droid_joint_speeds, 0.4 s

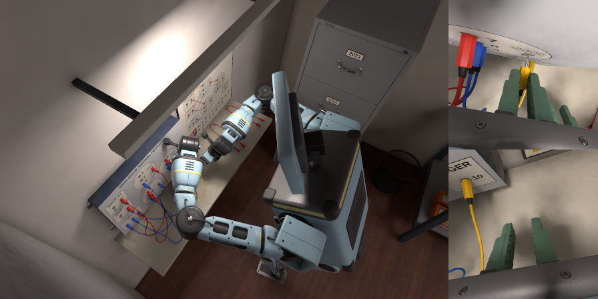R joints 118 19 -102 101 -123 76 -84, 565 -40 125, 50 -1 -86, -11 -99 -6, 22. L joints 121 21 -89 85 -105 76 -119, 630 58 218, 40 -12 -91, -10 -99 8, 11. Torso joints 400. Base. Camera 151 576 1346, 24 -48 -84, -89 -45 1

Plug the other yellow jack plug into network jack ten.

[0.00, 0.00, 0.00, -0.01, 0.00, 0.00, 0.00, 0.80, -0.01, -0.04, 0.00, -0.10, 0.01, -0.02, -0.07, 1.00, 0.000, 0.000, 0.000, 0.000]
